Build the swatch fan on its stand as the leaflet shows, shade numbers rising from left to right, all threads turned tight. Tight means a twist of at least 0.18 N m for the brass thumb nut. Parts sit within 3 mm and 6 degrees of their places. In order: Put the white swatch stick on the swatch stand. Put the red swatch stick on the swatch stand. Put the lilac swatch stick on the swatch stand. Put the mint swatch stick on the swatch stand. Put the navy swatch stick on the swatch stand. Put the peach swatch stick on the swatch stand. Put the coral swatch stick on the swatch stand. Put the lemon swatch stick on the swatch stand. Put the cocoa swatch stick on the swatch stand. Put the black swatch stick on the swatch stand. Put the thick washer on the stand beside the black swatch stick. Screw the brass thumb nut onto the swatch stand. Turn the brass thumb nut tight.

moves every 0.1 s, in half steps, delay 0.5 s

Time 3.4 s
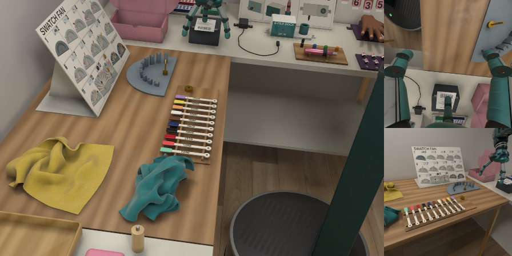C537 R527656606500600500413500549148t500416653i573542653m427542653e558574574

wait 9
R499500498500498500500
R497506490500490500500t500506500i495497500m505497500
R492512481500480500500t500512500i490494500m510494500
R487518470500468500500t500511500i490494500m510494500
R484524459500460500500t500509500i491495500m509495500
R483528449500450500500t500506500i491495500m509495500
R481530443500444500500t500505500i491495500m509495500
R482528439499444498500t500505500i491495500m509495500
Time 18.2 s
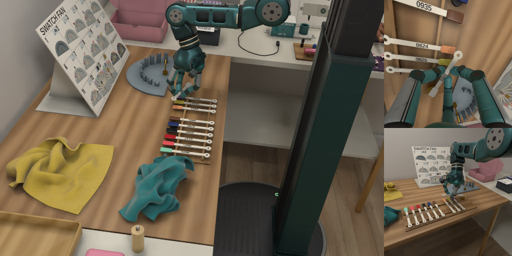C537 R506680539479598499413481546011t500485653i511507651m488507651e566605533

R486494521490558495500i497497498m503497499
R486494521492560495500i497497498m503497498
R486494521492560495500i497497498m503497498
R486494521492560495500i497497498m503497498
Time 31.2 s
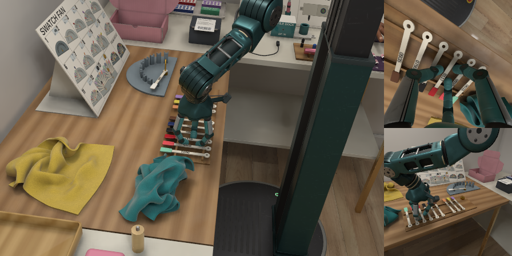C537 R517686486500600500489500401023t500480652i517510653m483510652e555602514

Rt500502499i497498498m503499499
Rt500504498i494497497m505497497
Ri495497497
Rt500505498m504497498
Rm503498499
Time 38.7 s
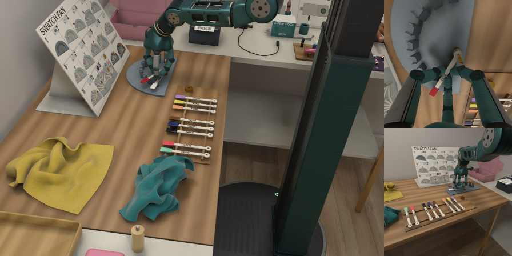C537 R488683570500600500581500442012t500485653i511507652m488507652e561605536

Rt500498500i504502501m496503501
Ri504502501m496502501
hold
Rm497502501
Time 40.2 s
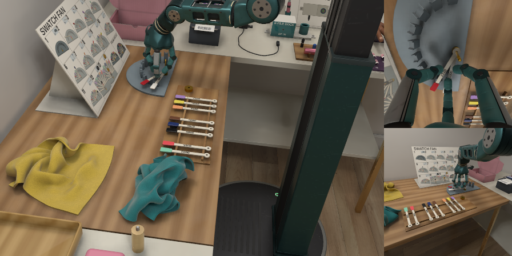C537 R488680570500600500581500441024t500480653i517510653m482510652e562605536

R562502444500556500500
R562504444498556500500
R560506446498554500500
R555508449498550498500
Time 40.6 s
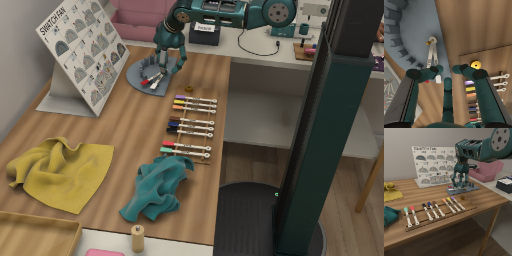C537 R498675561500600500561500421022t500480653i517510653m483510652e572605532

R546514456498540498500
R535520467498532498500
R520522482498518498500
R507520493498506498500
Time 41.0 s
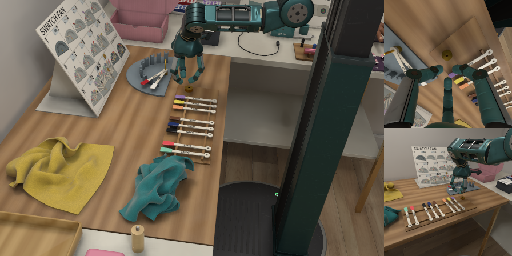C537 R512675549499600500523501403022t500480653i517510653m483510652e581605532

R502514496
R500504498498500500500
hold
hold
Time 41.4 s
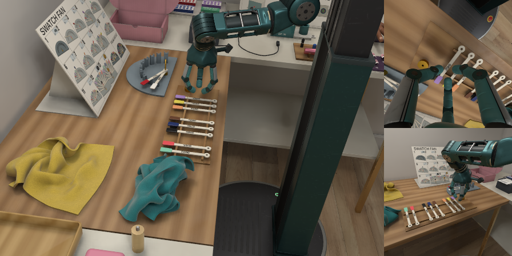C537 R523678539499600501490501401022t500480653i517510653m483510652e584604535

hold
hold
hold
R500514500
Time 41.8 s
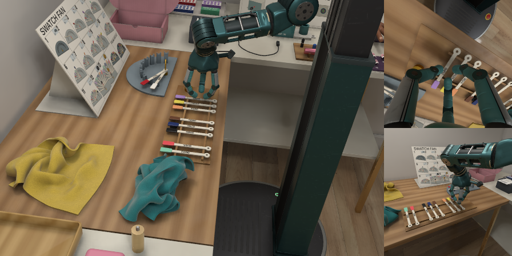C537 R523680539500600500489500401022t500480653i517510653m483510652e583604535

R500528498
R500530498
R500522500
R500512500
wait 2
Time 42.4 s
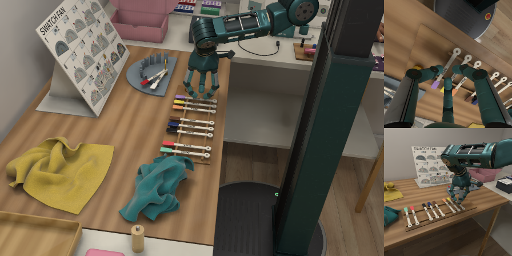C537 R523681539500600500489500401022t500480653i517510653m483510652e583604535

hold
Rt500505500i495497500m504498500
hold
Rt500505500m504498500
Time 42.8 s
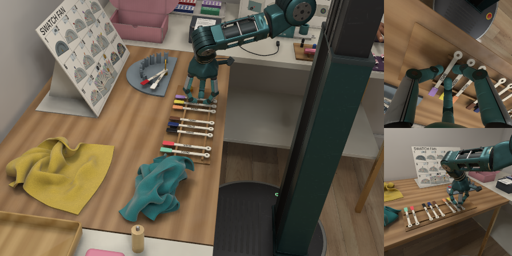C537 R524687539500600500489500401022t500480653i517510653m483510652e581605535

Rt500502499i497498498m502499499
Rt500504497i494497496m505497497
Ri495497497
Rt500505498
Rt500506498m502498499
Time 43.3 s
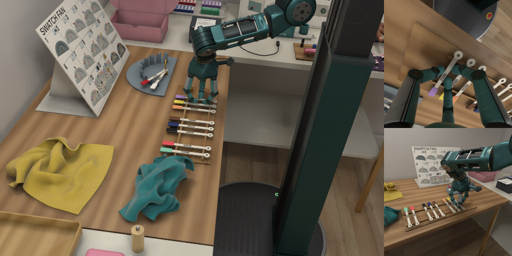C537 R524686539500600500489500401015t500484653i513508653m486508652e581605535

hold
Rt500505498i498498499
hold
R500492500
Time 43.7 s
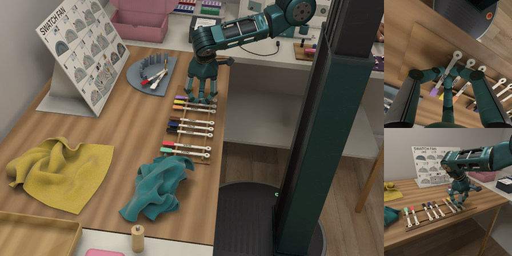C537 R524686539500600500489500401011t500484652i510506651m488507651e582605535

R500478500
R489466507500496500500
R474458520500488500500i498498499m502497499
R455458532500478500500i498498499m502497499
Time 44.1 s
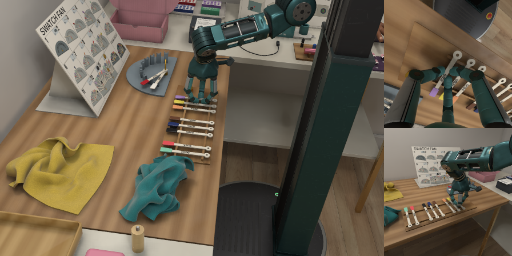C537 R524686539500600500489500401011t500484652i510506651m488507651e582605535

R435466546500466500500i498497499m502497499
R422472557500460500500i498497499m501497499
R420476561502458500500i499497499m501497499
R418480560502458500500i499497499m501497499
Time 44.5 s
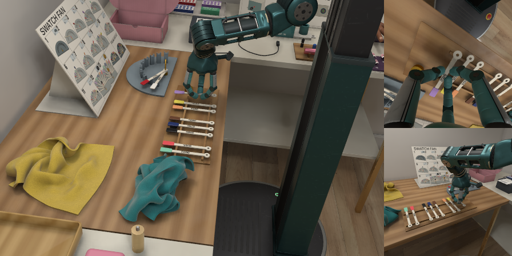C537 R522681540500600500491500400011t500484652i510506651m488507651e582604535

R418482560502458500500t500506498i499497499m501497499
R420484559502458500500i499497499m501497499
R424488559502460500500i499497499m501497499
R436494554502468500500i499497499m501497499
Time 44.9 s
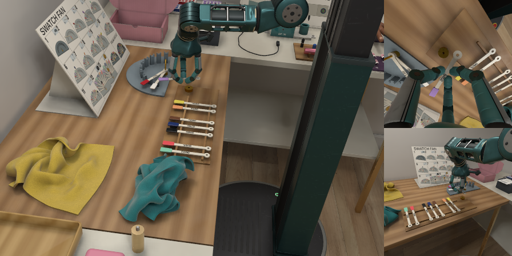C537 R505673552500600499521499402011t500484652i510506651m488507651e574605532

R451504549500474502500i499497499m501497499
R470512539500484502500i499497499m501497499
R489514527500494502500i499497499m501497499
R501510512t500506497i499497499m501497499
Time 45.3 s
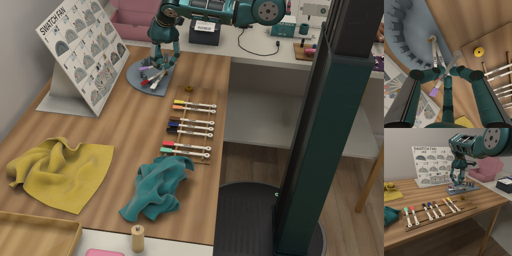C537 R490670563501600500547499411011t500485653i510506652m488507651e563605534

Ri499497499m500497499
R502502500i499497499m500497499
R500500500i499497499m501496499
Ri499497499m501496499
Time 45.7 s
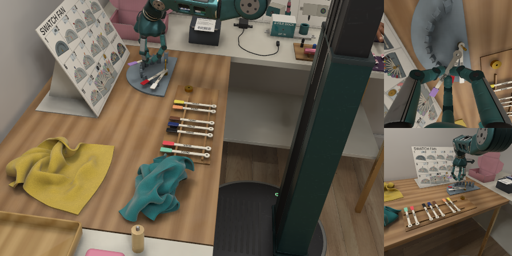C537 R481671573501600500560499420011t500485653i511506652m488507651e553603538

Ri499497499m501496499
Ri499497499m501496499
Ri499497499m501496499
Ri499497499m501496499
Ri499497499m501496499
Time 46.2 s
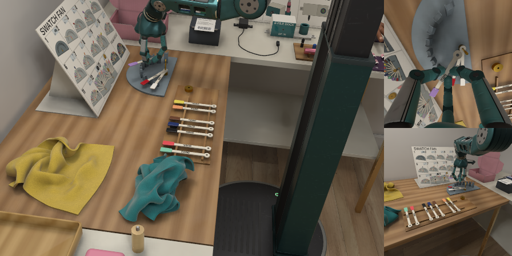C537 R481672574500600500560500420011t500485652i511506652m488507651e553603538

Ri499497499m501496499
R506500497500502500500i499497499m501496499
R519502492500504500500i499497499m501496499
R523502490500506500500i499497499m501496499
R519504492i499497499m501496499
R511504495500500500500i499497499m501496499
R502504498i499497499m501496499
R500506500i499497499m501496499
